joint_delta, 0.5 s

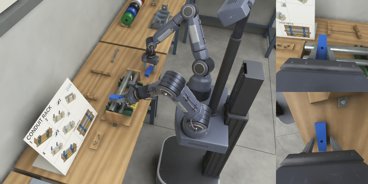R joints 25 27 14 112 142 -44 -65, 410 -304 22, 0 0 -100, 99 -16 0, 56. L joints -5 28 17 129 47 -43 128, 509 109 130, 83 -4 -56, -5 -100 0, 30. Torso joints 507. Base. Camera 193 1067 1245, 15 -67 -73, -97 -23 1

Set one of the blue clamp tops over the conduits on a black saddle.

R500500500499500499499500 L512528501505460477530494 B500500500
